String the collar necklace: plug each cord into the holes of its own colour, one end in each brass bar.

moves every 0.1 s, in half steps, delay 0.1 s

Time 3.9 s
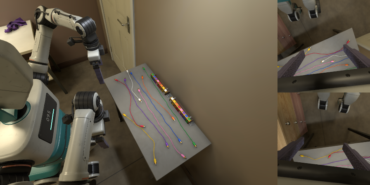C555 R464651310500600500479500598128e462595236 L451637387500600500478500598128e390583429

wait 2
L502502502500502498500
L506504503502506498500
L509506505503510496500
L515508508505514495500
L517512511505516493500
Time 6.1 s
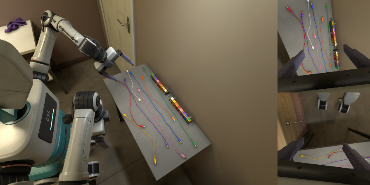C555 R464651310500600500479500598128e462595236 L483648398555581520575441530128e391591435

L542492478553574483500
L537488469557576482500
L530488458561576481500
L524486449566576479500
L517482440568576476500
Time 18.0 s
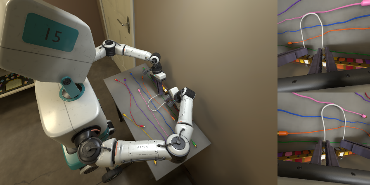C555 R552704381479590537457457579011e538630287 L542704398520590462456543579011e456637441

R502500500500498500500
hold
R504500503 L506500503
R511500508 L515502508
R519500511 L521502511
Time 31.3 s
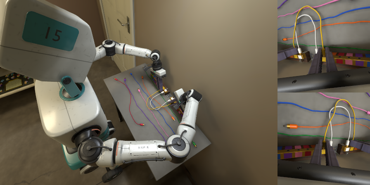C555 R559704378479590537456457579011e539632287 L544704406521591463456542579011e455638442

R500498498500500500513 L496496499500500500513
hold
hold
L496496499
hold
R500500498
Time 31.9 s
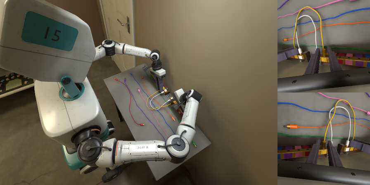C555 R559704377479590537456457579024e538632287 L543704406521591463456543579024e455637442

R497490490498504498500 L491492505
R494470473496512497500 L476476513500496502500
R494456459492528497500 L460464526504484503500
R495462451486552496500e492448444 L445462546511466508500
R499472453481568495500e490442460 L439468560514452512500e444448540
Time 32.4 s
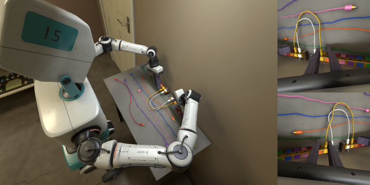C555 R558698371487592536469462587024e538627280 L537698410523592467449540576024e450634447

R502480458480572499500e490448484 L440478564516446516500
R505490464480572501500 L446488567514444518500
R505498466479574505500 L450496565511444520500
R507502469479574507500 L452500564509444520500
R506504471480572509500 L453504562509444522500
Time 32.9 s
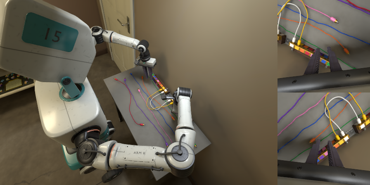C555 R559694359507598517539482590024e536613277 L520694429518598492410519539024e437622456

R506510473482572512500 L457510560507444523500
R506518475484572514500e501496535 L461518557505444523500
R505524481486562512500e502502531 L469524544501452518500
R504526488493544509500e501504520 L480526527500468512500
R501522492497524506500e503508510 L490522515501484506500
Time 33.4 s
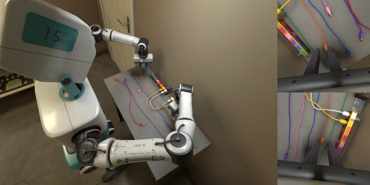C555 R561698354502600501582498557024e536612284 L511698442502600500400502497024e436622456

R501510496498510502500 L497510506502494502500
hold
L500500500
hold
R500512500 L501514496
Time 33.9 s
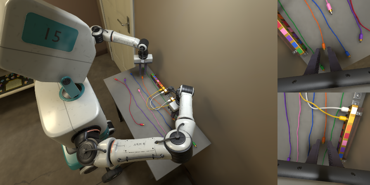C555 R561700353500600500586500551024e536613285 L510700443500600500400500492024e437623455

R500534500 L501536492
R500548500 L499548492
R500546502 L501546496
R500534500 L500534500
R500520500 L500520500
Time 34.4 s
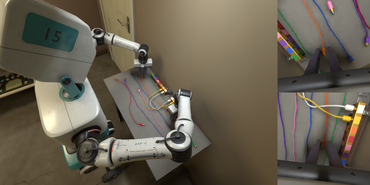C555 R561710353500600500586500551024e537617286 L511710442500600500400500493024e438627455

R500508500502500500476 L500508500500500500476
R500502500 L500502500
R500500500500500500500
hold
hold
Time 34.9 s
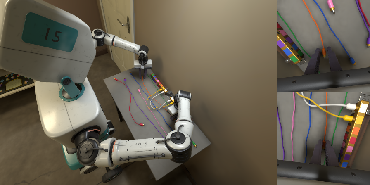C555 R561712353500600500586500551011e537619286 L511712442500600500400500493016e438628455

hold
R497486504500494498500 L501488494500502500500
R490464511503484496500 L505468481500506498500
R486450516507466493500 L511454463499520492500
R481456517510446489500 L520454448498540484500
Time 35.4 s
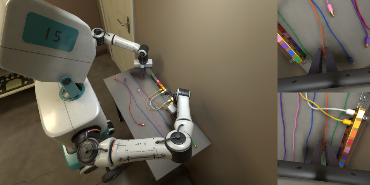C555 R559705355503600503578496562011e537615285 L512706438503600500400503500011e438625455

R481468519514432488500 L525464441497554479500e489486504
R485478518518426488500e496496459 L527476441495558479500e493494505
R487486516520426491500 L531484442491556480500e498504502
R489492517519428495500 L533492442489556480500
R491498519521428497500 L534498444489556480500
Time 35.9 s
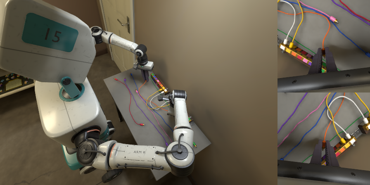C555 R555700360506598520528479594011e536614276 L519700424518598491413521544011e436624456

R493504519522426499500 L538502447486556482500
R499508522522426501500 L546508450484558484500
R506512527521426505500 L553516453482558485500
R514518530518440505500 L553520467485544490500
R522522531510464501500 L547520485493524493500
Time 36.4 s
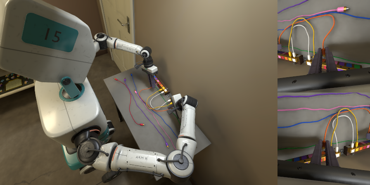C555 R556702367482591537463459583011e538628274 L532702409521591464453541578011e445635451

R519516523504484499500 L531514496
R508508511 L514506500
R502502502500498500500
hold
hold
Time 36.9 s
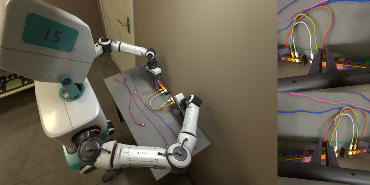C555 R558704370479590537456457579011e538631279 L536704409521590463456543579011e449637448

hold
R510498503 L507498505
R519498509 L515498510
R520500513500500498500e501498520 L521500511
R520502513e501494522 L520500513
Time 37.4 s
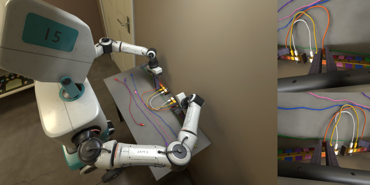C555 R560704371479590537456457579011e538631281 L538704410521590463456543579011e450637447

R524500514503502496500e500496516 L524500514503498496500
R530500517503504494500e499502510 L530498518503496492500
R534500517503504492500 L532498519503496492500
L530498518
R513500506505504497500 L513498508503496494500
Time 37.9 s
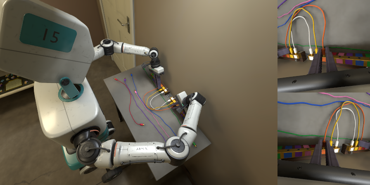C555 R562704372479591536456458579011e538631285 L541704411520591463456542579011e453638444

R500500500502502498500 L498498500500498498500
R498500498 L496498499
hold
hold
hold
hold
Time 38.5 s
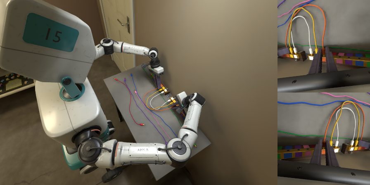C555 R562704372480591537456458579011e539631283 L541704411521591463456542579011e452637445

R498498498
hold
hold
R499498496500500502513 L496498499500500500513
hold
hold
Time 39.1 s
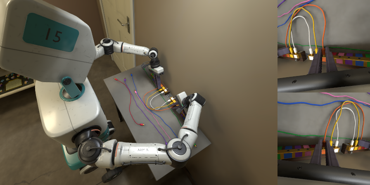C555 R562704372479590537456457579011e538631283 L541704411521590463456543579011e452637445

hold
hold
hold
R495494495 L487492504500498500500
R486480484 L464474511500494502500
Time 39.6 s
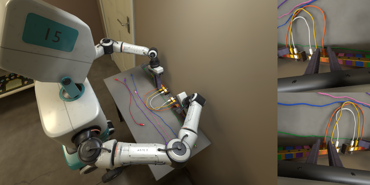C555 R562704372479590537456457579024e538631283 L540704411521591463456542579024e451637446

R475470474498504498500 L437464519504480503500
R461470466494508497500 L415466526507458505500
R449472462490514497500 L401474530509440509500e405450553
R443476461489518494500 L394480531508432513500
R439484463487518494500 L394486531508428513500
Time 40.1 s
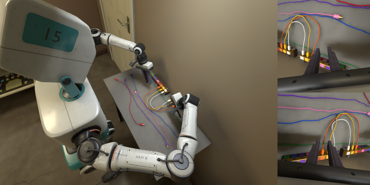C555 R551696362486593533463464586024e536623269 L516695419528594480424534556024e428626460

R435488464486520496500e488464472 L396490531508426515500
R433490464484522498500 L398494534506426517500
R433494464484522498500 L400498534501426518500
R432498466484522498500 L402500532499426518500
R432500468484522498500 L402504532499426518500
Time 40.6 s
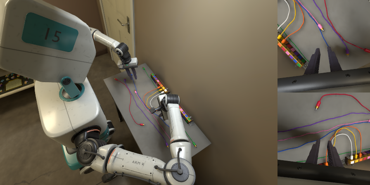C555 R533694353496597522480477595024e534615264 L489694427521598501402521494024e410621464

R430504468482522499500e496472516 L404506532497426518500e448496507
R430506469482524499500 L409508531493426517500e447502502
R432510470482526499500 L413510530492426515500e441510501
R432516470482526501500 L417516526490428515500e439514499
R439520475483524504500 L430520522490436513500
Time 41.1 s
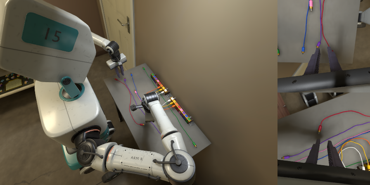C555 R516696345501600508500492600024e533609268 L466696435506600504423507436024e397622465

R460524482488516502500 L451524515493452509500
R479522491492508501500 L473520508497472506500
R490512497496504501500 L490510503
L498504502500498500500
R500500500
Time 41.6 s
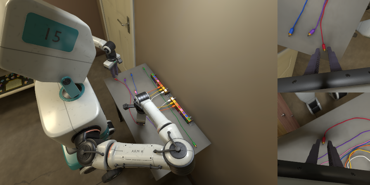C555 R508700342500600499511501599024e534608276 L457700437500600500446500416024e387626464

L500500500
hold
hold
R502500502
hold
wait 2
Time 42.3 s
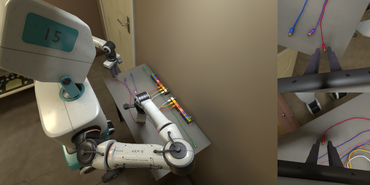C555 R508700342500600500511500599024e534608276 L457700437500600500446500416024e387626464

R498522500500498500500 L502524498
R496542499 L505546497500498500500
R496548499500498500500 L504550499
R498542500 L502540500
R500526500 L500526500
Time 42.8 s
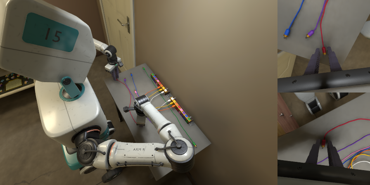C555 R507709342500600499509501600024e535612279 L458709437500600500447500415024e389628465

R500512500 L500514500
R500504500
L500500500
hold
R500500500500500500476 L500500500500500500476
L500500500
hold
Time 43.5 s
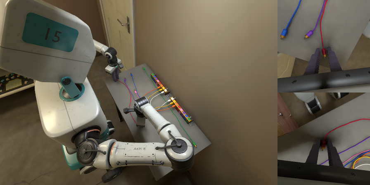C555 R507711342500600500509500600024e536614279 L458712437500600500447500415024e390629465

hold
hold
hold
hold
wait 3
R502482502502498500500e495484493 L517478492502508500500
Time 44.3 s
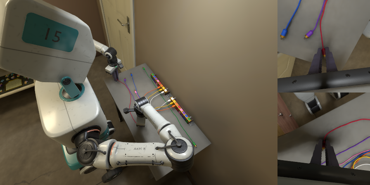C555 R507711342500600500510500600011e536614279 L458712437500600500447500415011e390629465

R505464505504496501500 L537458483504520499500
R525456512510488499500 L556454476507544495500e556472502
R546460519516478500500 L571464472510564489500e565472497
R561470523518474501500 L579474469508572487500e561480497
R567480524520474501500 L579482469506574487500e555488494
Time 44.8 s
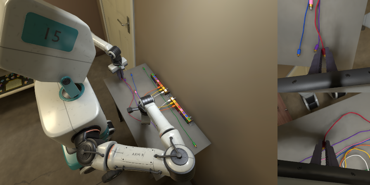C555 R514702345499600509497491600011e534611272 L471702431506600505420508441011e401624465

R569488526520474501500 L579488471506576485500e545492495
R569494526518474501500 L581490471505576482500e539498494
R569496526518476503500 L583494470501574482500
R569500524518476505500 L583496472498574484500
R571504525516478504500 L583500472496574483500
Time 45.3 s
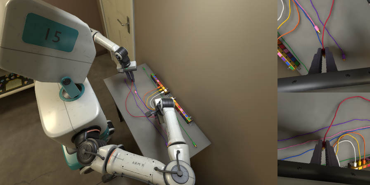C555 R533699352492597525475474593011e534617262 L493700423522597498403523507011e414622464

R569506526516478504500 L585500472494574483500
R566508530514478504500 L587504474492574485500
R566510530514480504500 L590506477492576485500
R566514530512484504500e511520538 L594512479490574486500
R562516529510488501500 L593514483490568488500
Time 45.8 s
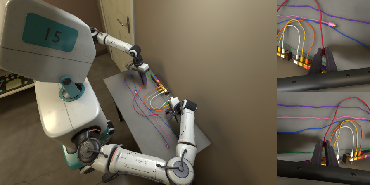C555 R551702359481592535459460582011e536625266 L517700416526593474434537565011e428629460

R549514527 L580516492493546491500
R532514519502498500500 L559518499499520496500
R515508510 L532510503
R506502503
R502498500 L502500502500500498500
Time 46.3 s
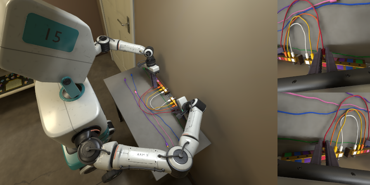C555 R561705365479590537456457579011e538629276 L533704414520591463456542579011e445636451

hold
hold
R507500505 L507500505
R515500508 L515500510
R521502511500500498500 L518500513
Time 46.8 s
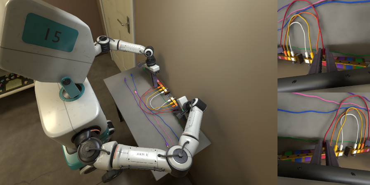C555 R563705366479590537456457579011e538630277 L535704415521590463456543579011e447637450

R520502513 L520500513502498498500
R532498517503504494500 L524500514503498496500
R539498522 L530500518503496494500
R545500525508506489500 L532500519
R545500525 L526500516503496494500
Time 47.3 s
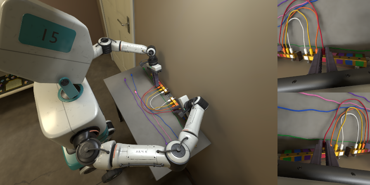C555 R563705366476591535456458579011e538631281 L537704417521591463456542579011e450637447

R534500517507506491500 L513500508501498496500
R521500511505506493500 L500500500500498498500e486488512
R517500509505506493500 L496500499
L496500499500500500500
hold
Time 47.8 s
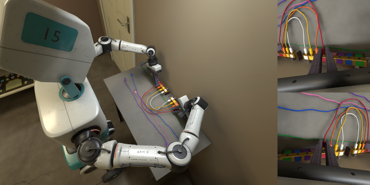C555 R563705366477591536456458579011e538630280 L537704417522591464456542579011e449636448

hold
R517498509 L500500502498500502513
R511498506
R504498501 L500500502
R496498497503502496500
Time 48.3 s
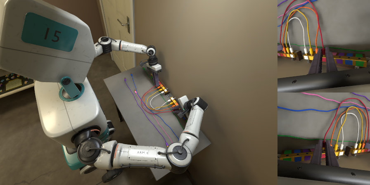C555 R563705366479591537456457579011e538630278 L537704417521590462456543579016e449636448

R494498497
R494500497
hold
hold
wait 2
R504496501
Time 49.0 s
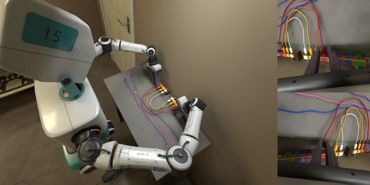C555 R562705365479590537456457579011e538630276 L537704417521590463456543579024e449636448

R510494501
R515496506
R519500511500500498500
R526500514503502496500
R534500519505504493500
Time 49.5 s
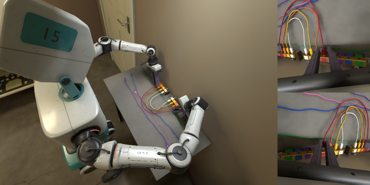C555 R563704365478591536456458579011e538630279 L537704417521590463456543579024e449636448

R532502519
R530502517503504492500
hold
R530502517505506493500
hold
hold
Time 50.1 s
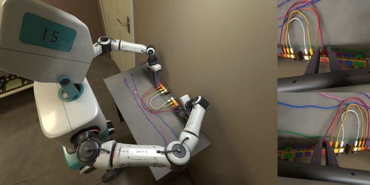C555 R565704366479591536456458579011e538630281 L537704417521590463456543579024e449636448

R515502508503504496500
R500502500502502498500
R498502500
hold
hold
hold
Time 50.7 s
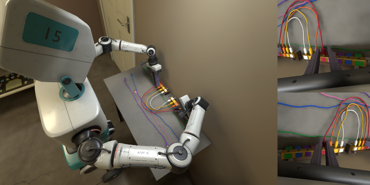C555 R565704366480590537456457579011e538630279 L537704417521590463456543579024e449636448

R498502500500500502513
hold
hold
hold
hold
